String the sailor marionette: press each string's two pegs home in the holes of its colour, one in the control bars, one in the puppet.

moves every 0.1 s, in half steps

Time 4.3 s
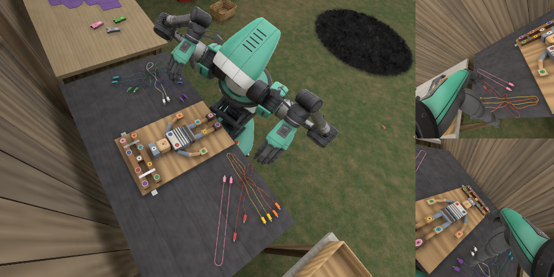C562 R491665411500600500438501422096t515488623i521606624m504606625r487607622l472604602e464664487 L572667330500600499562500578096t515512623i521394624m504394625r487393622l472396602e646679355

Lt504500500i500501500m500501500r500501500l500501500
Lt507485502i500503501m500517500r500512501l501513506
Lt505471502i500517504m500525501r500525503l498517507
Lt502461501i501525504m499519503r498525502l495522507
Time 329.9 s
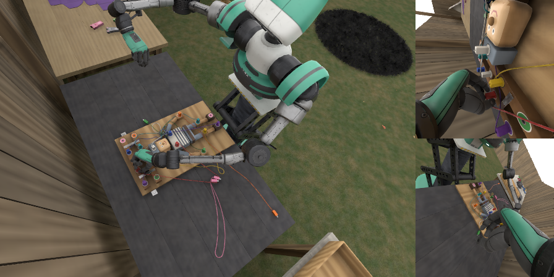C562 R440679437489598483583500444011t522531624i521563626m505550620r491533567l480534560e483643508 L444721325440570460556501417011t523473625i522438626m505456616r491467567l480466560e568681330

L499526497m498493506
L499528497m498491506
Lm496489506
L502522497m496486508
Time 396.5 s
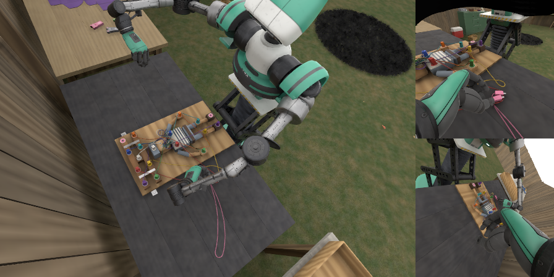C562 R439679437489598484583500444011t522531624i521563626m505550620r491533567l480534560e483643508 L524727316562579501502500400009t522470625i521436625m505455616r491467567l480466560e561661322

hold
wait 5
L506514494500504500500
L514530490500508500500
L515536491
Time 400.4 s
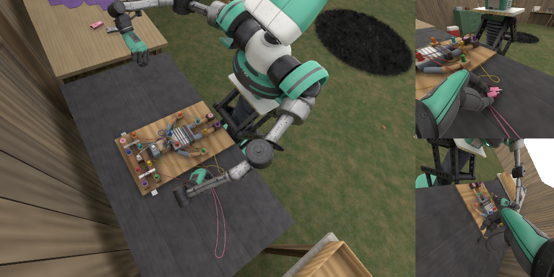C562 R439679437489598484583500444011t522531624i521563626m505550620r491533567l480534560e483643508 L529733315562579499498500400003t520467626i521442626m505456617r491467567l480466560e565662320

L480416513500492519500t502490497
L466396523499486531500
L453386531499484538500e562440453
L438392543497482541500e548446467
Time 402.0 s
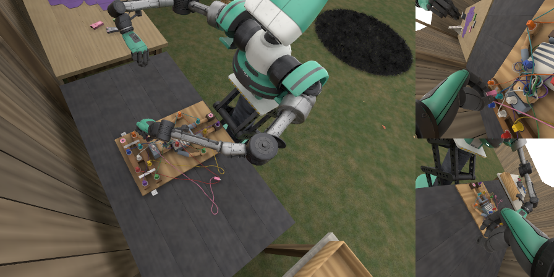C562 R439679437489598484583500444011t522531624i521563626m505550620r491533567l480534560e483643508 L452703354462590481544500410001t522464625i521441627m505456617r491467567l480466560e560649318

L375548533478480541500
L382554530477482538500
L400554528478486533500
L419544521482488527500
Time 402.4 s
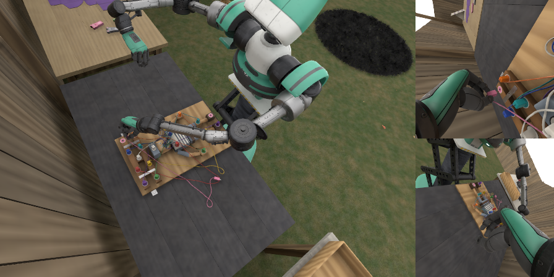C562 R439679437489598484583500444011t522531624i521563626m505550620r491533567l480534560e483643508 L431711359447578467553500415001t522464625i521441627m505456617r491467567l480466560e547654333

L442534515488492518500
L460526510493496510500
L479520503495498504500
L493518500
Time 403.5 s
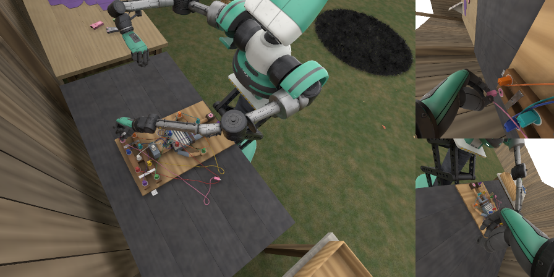C562 R439679437489598484583500444011t522531624i521563626m505550620r491533567l480534560e483643508 L422717361442571460556500417001t522464625i521441627m505456617r491467567l480466560e542658346

hold
L501500498
hold
hold
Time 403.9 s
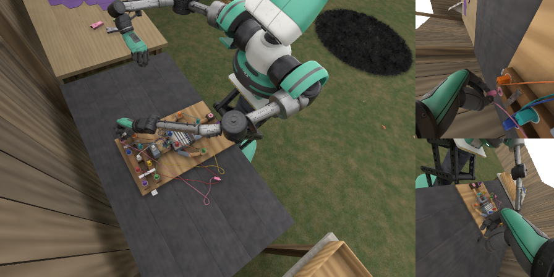C562 R439679436489598484583500444011t522531624i521563626m505550620r491533567l480534560e483643508 L422717360442571460556500417001t522464625i521441627m505456617r491467567l480466560e542659345

hold
hold
L500502500
L502506501
L502510501
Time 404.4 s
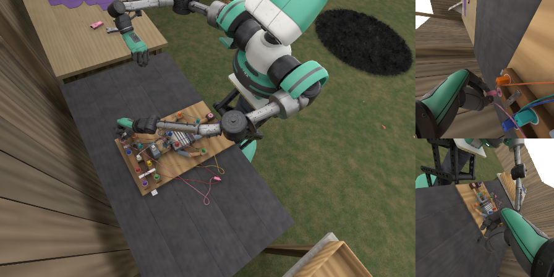C562 R439679437489598484583500444011t522531624i521563626m505550620r491533567l480534560e483643508 L422718360442571460556500417001t522464625i521441627m505456617r491467567l480466560e542659346

L503512499
L502514501
L505518503
hold
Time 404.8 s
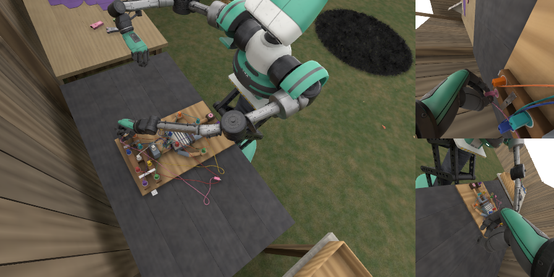C562 R440679437489598483583500444011t522531624i521563626m505550620r491533567l480534560e483643508 L422720361441571460556500417001t522464625i521441627m505456617r491467567l480466560e542660346

Lt499500500
Lm500499502
Lt499498499
L501506498t500495498
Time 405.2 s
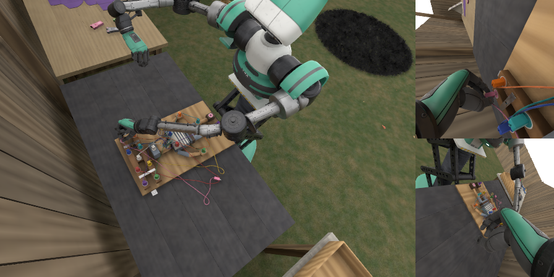C562 R440679437489598483583500444011t522531624i521563626m505550620r491533567l480534560e483643508 L422720361441571460556500417002t521467625i521443626m505458616r491467567l480466560e542660346

Lt504507499i500496500m500496500
Lt505507499
Lt504509499i500496500
Lt500504500m499495503
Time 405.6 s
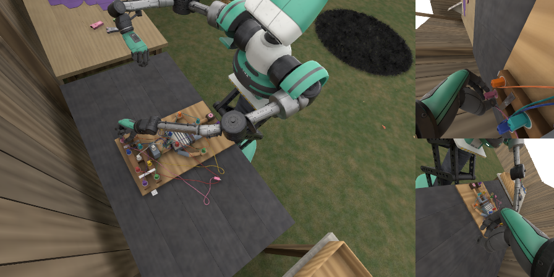C562 R440679437489598484583500444011t522531624i521563626m505550620r491533567l480534560e483643508 L423721361441571460556500417012t526475624i521438626m505456614r491467567l480466560e542660346

Lt498500501i500500501m499495504
Li500501500
Lm500498503
Lt499499500i500501500m500500502
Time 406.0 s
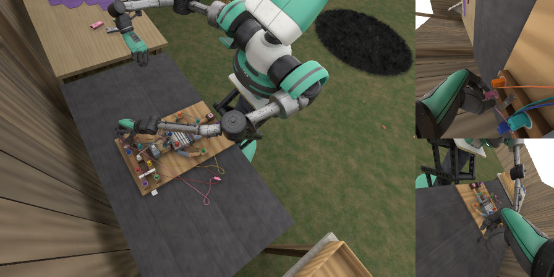C562 R440679437489598483583500444011t522531624i521563626m505550620r491533567l480534560e483643508 L423720361441571460556500417012t524474625i521439626m505455615r491467567l480466560e542660346

Lm500502501
Lm500502501
Lm500500502
Lm500498502
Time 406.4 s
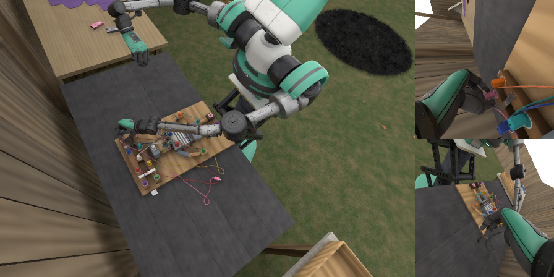C562 R440679437489598483583500444011t522531624i521563626m505550620r491533567l480534560e483643508 L423720361441571460556500417009t523473625i521439627m505459615r491467567l480466560e542660346

Lt499499500i500499500
Lm500495502
Lm500491503
L500506500m500489505
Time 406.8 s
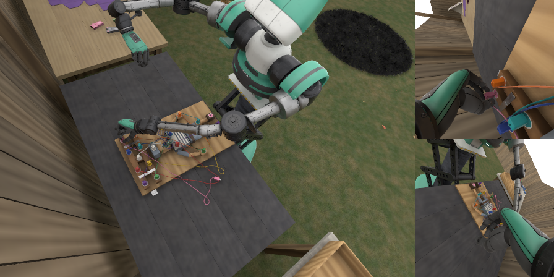C562 R440679437489598483583500444011t522531624i521563626m505550620r491533567l480534560e483643508 L423720361441571460556500417010t522473625i521439627m505456614r491467567l480466560e542660346

L500510500m500489506
L500514500m499492506
L501518498i500501499m499496506
L500518500i500502498m499501504
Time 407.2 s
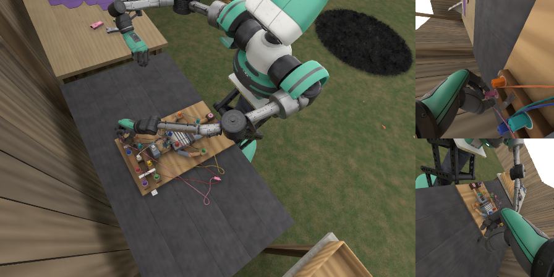C562 R440679437489598483583500444011t522531624i521563626m505550620r491533567l480534560e483643508 L422720361441570460556500417012t522473625i521438627m505453616r491467567l480466560e542661347

L502522501i500503498m500504503
L502522501i500501500m500503503
L502522501i500499501m500498504
L503524499m500491506
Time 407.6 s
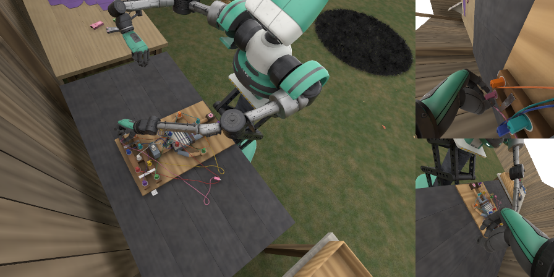C562 R440679437489598483583500444011t522531624i521563626m505550620r491533567l480534560e483643508 L421721361440570460556500417007t522473625i521439626m505462614r491467567l480466560e541661349

L503528499m501485507
L501530498m501485506
L503532499m501484507
Lm499481511
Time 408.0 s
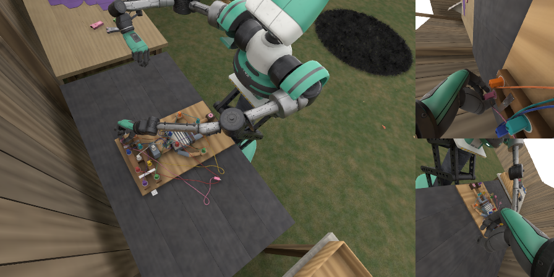C562 R440679437489598483583500444011t522531624i521563626m505550620r491533567l480534560e483643508 L421722361440569460556500417008t522473625i521439626m505460609r491467567l480466560e541662351

L504526501m498481513
L508504498m497481512
L514474497m495485510
L512470500m497490508
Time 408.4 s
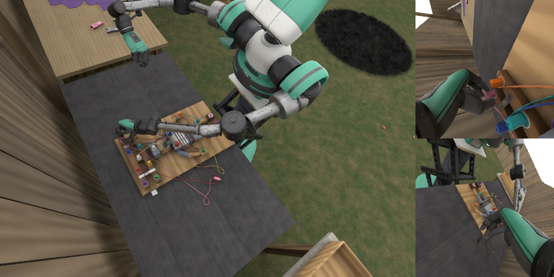C562 R439679437489598484583500444011t522531624i521563626m505550620r491533567l480534560e483644508 L423720361441571460556500417017t522472625i521438626m501443621r491467567l480466560e542661347

Lm501504502
Li500501500m503511497
Lm503510495
L501498498m502507495
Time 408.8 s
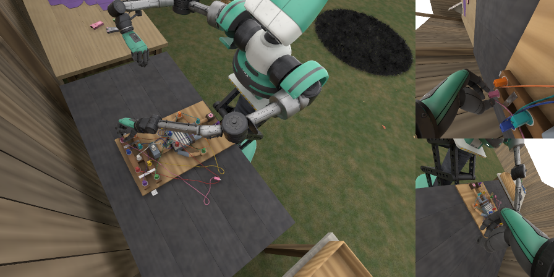C562 R440679437489598483583500444011t522531624i521563626m505550620r491533567l480534560e483643508 L423719361442571460556500417011t522473625i521439626m504453618r491467567l480466560e543659344

hold
hold
hold
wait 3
Lt499497500i501495499
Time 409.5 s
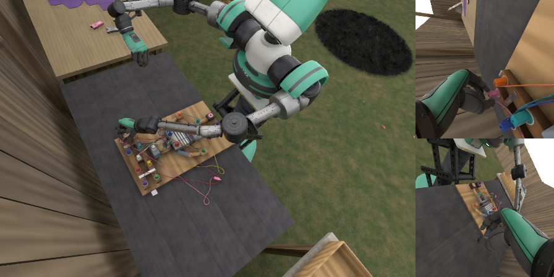C562 R439679437489598484583500444011t522531624i521563626m505550620r491533567l480534560e483643508 L423719361442571460556500417010t522472625i521438626m505455616r491467567l480466560e543659344

Li501489499
Li501492499
Li500501500
Li499506500
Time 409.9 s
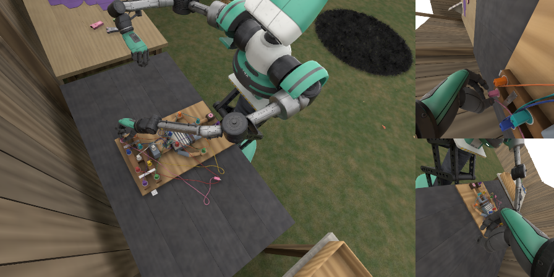C562 R439679437489598484583500444011t522531624i521563626m505550620r491533567l480534560e483643508 L423719361442571460556500417011t521470625i522432626m505455616r491467567l480466560e543659344

hold
hold
Li500501500
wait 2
L496508502
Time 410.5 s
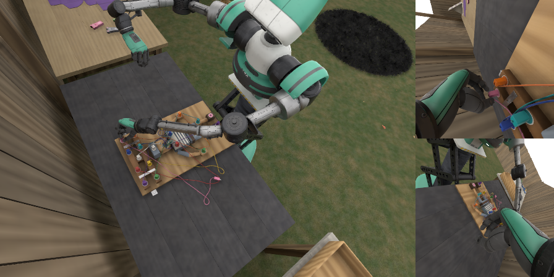C562 R439679437489598484583500444011t522531624i521563626m505550620r491533567l480534560e483643508 L423719361442571460556500417009t521470625i521436625m505455616r491467567l480466560e543659344

L495516504
L498520503
L499516502
L500512500
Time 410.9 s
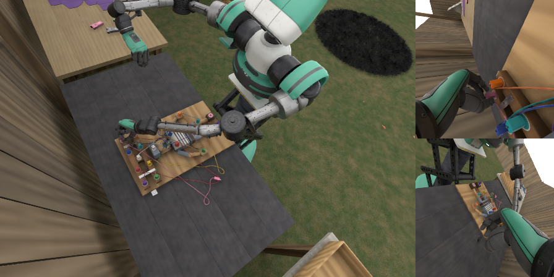C562 R439679437489598483583500444011t522531624i521563626m505550620r491533567l480534560e483643508 L422722361441571460556500417008t521470625i521436625m505456615r491467567l480466560e542661347

L500510500
L501512498
L501514498
L501516498m500497503
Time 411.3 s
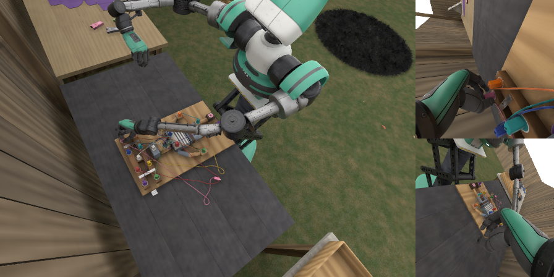C562 R440679437489598483583500444011t522531624i521563626m505550620r491533567l480534560e483643508 L422722361441570460556500417007t521470625i521436625m505458613r491467567l480466560e542662348

L501518498m499495506
Lm498492508
L502512497t500499499m497489509
L508494496m496487510
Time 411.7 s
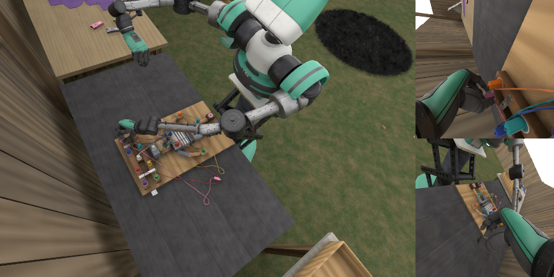C562 R440679437489598483583500444011t522531624i521563626m505550620r491533567l480534560e483643508 L422722361441570460556500417007t521469625i521436625m505457614r491467567l480466560e541662349

L511478495m498485511
L508476496m501485509
Lm502502498
Lm502510493
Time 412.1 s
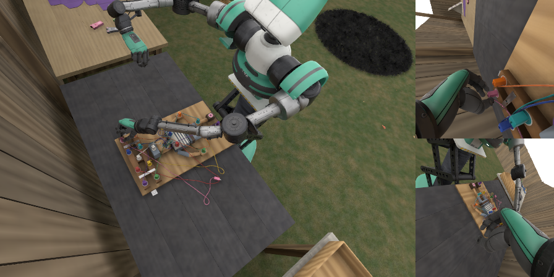C562 R439679436489598484583500444011t522531624i521563626m505550620r491533567l480534560e483643508 L423719361442571460556500417012t521469624i521436625m504447622r491467567l480466560e543660344

Lm500511493
Lm500506496
L502492501t500500501
L505478503
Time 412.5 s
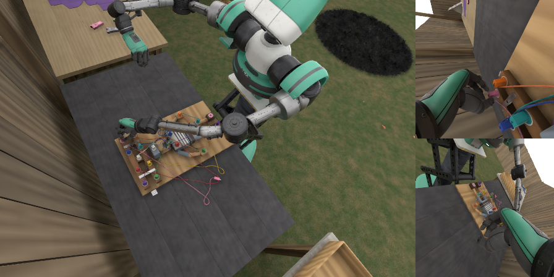C562 R439679437489598484583500444011t522531624i521563626m505550620r491533567l480534560e483643508 L424718361442571460556500417008t521469625i521436625m505455616r491467567l480466560e543659344

L517470511e515492469
L533472522
L545484530
L548498532
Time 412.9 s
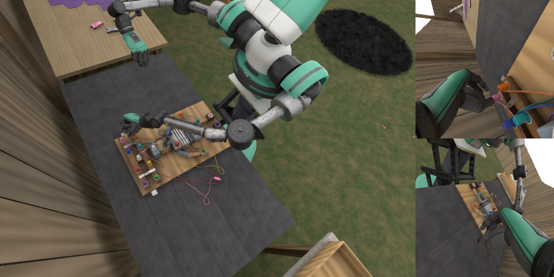C562 R439679437489598483583500444011t522531624i521563626m505550620r491533567l480534560e483643508 L431714366441571461556500417008t521469625i521436625m505455616r491467567l480466560e547658336

L542514528
L527522518
L512520508
L505512503
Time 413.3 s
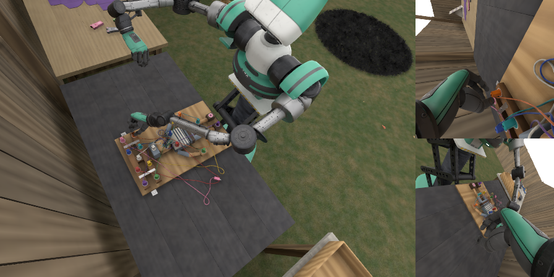C562 R439679437489598484583500444011t522531624i521563626m505550620r491533567l480534560e483643508 L435718369442571461556500417008t521469625i521436625m505455616r491467567l480466560e550662333

hold
hold
hold
L498512499
L496524499
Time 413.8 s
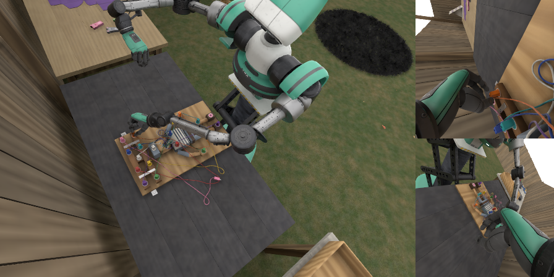C562 R439679437489598484583500444011t522531624i521563626m505550620r491533567l480534560e483643508 L435719369442571461556500417008t521469625i521436625m505455616r491467567l480466560e550662333

L497528501
L499520502
L501512498
L501508498
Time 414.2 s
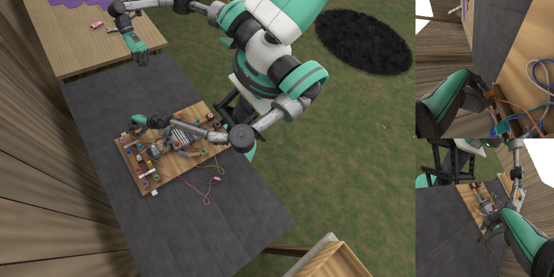C562 R440679437489598483583500444011t522531624i521563626m505550620r491533567l480534560e483643508 L435722369441571461555500417008t521469625i521436625m505456616r491467567l480466560e550664335

L501510498500498500500
L501514498
L501516498m501499502
L501518498m501498504
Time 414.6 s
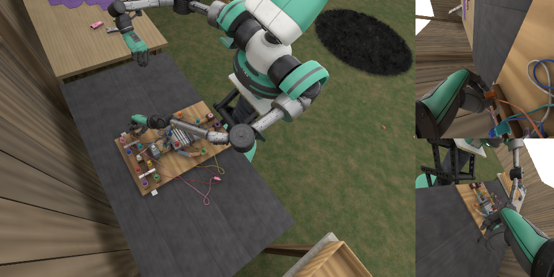C562 R440679437489598483583500444011t522531624i521563626m505550620r491533567l480534560e483643508 L434722369441570461556501417008t521469625i521436625m505457615r491467567l480466560e550665336

L502518497499500497500m501496505
L505516496t500500499m500494506
L511498495m499492507
L513480494m498490507
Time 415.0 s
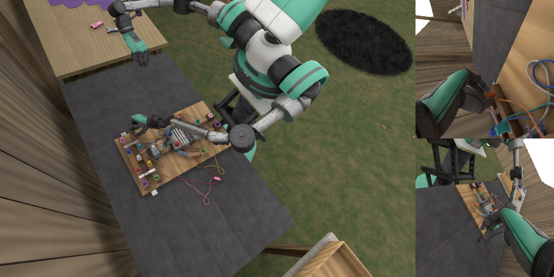C562 R440679437489598483583500444011t522531624i521563626m505550620r491533567l480534560e483643508 L435722369441570460556500417008t522469624i521436625m505456617r491467567l480466560e550664335

L509478497m497491505
Lm499500499
Li500502500m501506496
Lm502507495
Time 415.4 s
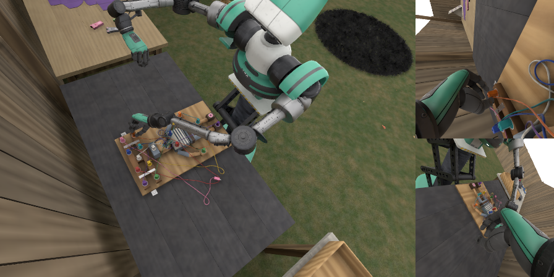C562 R439679437489598483583500444011t522531624i521563626m505550620r491533567l480534560e483643508 L436719369442571460556500417010t522469624i521436626m504453619r491467567l480466560e551663333

hold
L503496499i500501499
L513482506i500500499
L528464509502502497500
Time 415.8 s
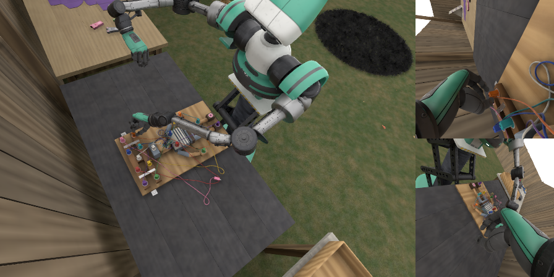C562 R439679437489598484583500444011t522531624i521563626m505550620r491533567l480534560e483643508 L438717369442571461556500417008t522469624i521437625m505455616r491467567l480466560e552663332

L545444496510510485500
L561432476517518475500
L576432457520524465500i500500501
L590446447522526459500
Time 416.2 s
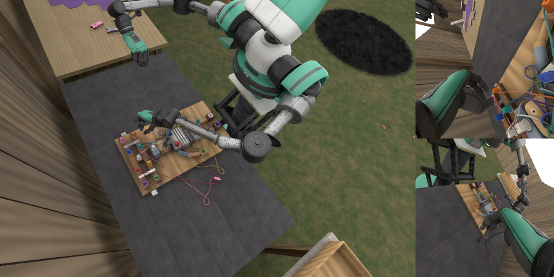C562 R439679437489598483583500444011t522531624i521563626m505550620r491533567l480534560e483643508 L449707366449582472548499412008t522469624i521437625m505455616r491467567l480466560e558653322

L597462440523528455500
L602478436521530454500
L605490435519530453500e535494475
L606496433517530452500e527492482
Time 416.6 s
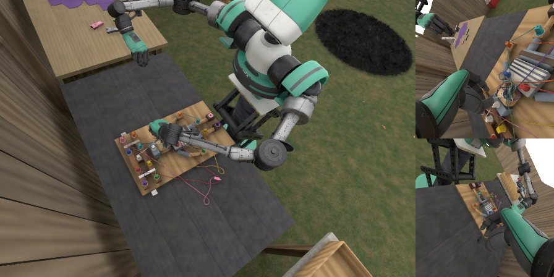C562 R439679437489598483583500444011t522531624i521563626m505550620r491533567l480534560e483643508 L472703352476597493528499404008t522469624i521437626m505455616r491467567l480466560e567650314

L604504432514530449500e514492490
L603516434511530450500e505500496
L601530437509528451500e496504502
L597542440507528449500e489508509
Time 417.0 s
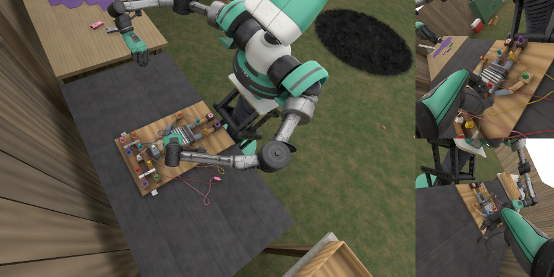C562 R439679437489598483583500444011t522531624i521563626m505550620r491533567l480534560e483643508 L493706339508600501509500400008t522469624i521437626m505455616r491467567l480466560e570650312

L595554443504528447500
L593560446501528448500
L593564446498530448500
L590564447495530449500
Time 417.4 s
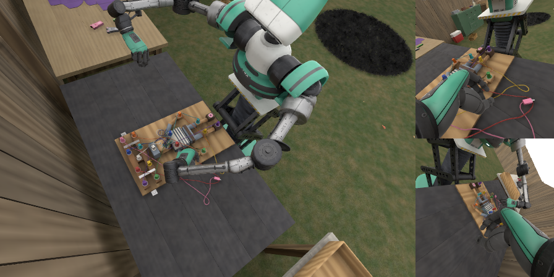C562 R439679437489598484583500444011t522531624i521563626m505550620r491533567l480534560e483643508 L512718328541591496489500401008t522469624i521437626m505455616r491467567l480466560e566654316

L581556453494526455500
L569546461493520464500
L553534470494514477500
L538526479497508486500
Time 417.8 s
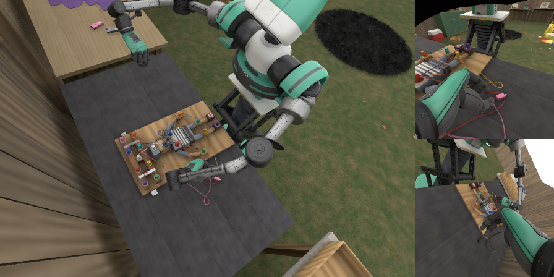C562 R439679437489598484583500444011t522531624i521563626m505550620r491533567l480534560e483643508 L526726320559580486477500403008t522469624i521437626m505455616r491467567l480466560e563659320

L522514488e501500498
L508506496499502497500
hold
hold
